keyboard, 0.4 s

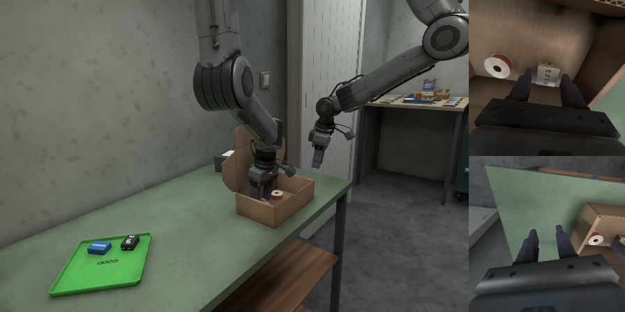R 279 380 987, -13 98 13, -44 6 -90, 34. L 60 447 851, -11 99 10, -68 0 -73, 53. Base. Camera 483, -2 32 95, 100 6 0

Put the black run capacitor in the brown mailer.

L> a14 r65 s43 e5
